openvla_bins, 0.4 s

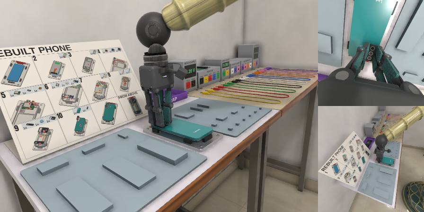R 3 31 622, 7 95 30, -70 26 -67, 19. Camera 1140, -7 -95 -29

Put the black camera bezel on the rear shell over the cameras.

128 130 129 128 128 128 34
